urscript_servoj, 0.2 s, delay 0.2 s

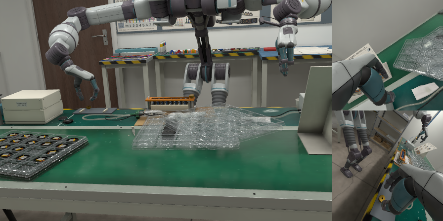R joints 96 78 -90 99 122 -67 -94, 551 -442 66, 0 1 -100, -18 98 1, 37, tips 21 29 153, 34 87 155, 9 86 155. L joints 64 95 -48 127 55 -54 57, 580 480 208, 1 0 -100, -98 -17 -1, 30, tips 22 -23 153, 22 -93 155, 9 -54 92. Torso joints 441. Base. Camera 1962 519 441, -90 -35 -27, -34 94 -6
servoj([1.6756, 1.3680, -1.5769, 1.7223, 2.1362, -1.1723, -1.6373]) # right
rq_move(176) # right
set_thumb([0.021, 0.029, 0.153]) # right
set_index([0.034, 0.087, 0.155]) # right
set_middle([0.009, 0.086, 0.155]) # right
servoj([1.1117, 1.6633, -0.8372, 2.2158, 0.9639, -0.9401, 0.9950]) # left
rq_move(191) # left
set_thumb([0.022, -0.023, 0.153]) # left
set_index([0.022, -0.093, 0.155]) # left
set_middle([0.009, -0.054, 0.092]) # left
set_torso([0.441])
set_base([0.000, 0.000, 0.0000])

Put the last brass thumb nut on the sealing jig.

servoj([1.6959, 1.3614, -1.6158, 1.7165, 2.1358, -1.1554, -1.6446]) # right
servoj([1.1105, 1.6616, -0.8385, 2.2144, 0.9625, -0.9398, 0.9950]) # left
set_index([0.022, -0.092, 0.155]) # left
set_middle([0.008, -0.054, 0.092]) # left
set_base([0.000, 0.000, -0.0001])
